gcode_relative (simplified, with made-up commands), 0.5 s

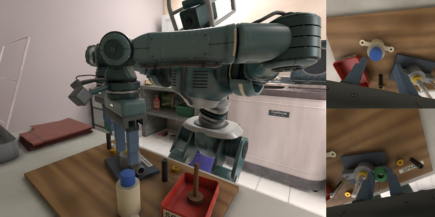R 447 -59 944, 1 0 -100, -11 -99 0, 26. L 518 134 947, -1 0 -100, -22 -98 1, 58. Base. Camera 714 437 1125, -70 -68 -23, -70 72 0

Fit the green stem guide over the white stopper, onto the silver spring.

T1 G91 G1 X-20.7 Y59.1 Z58.6 A0.1 B0.1 C-5.3 S0.4
T2 G91 G1 X8.2 Y11.5 Z-9.0 A0.2 B-0.2 C-0.6 S57.9
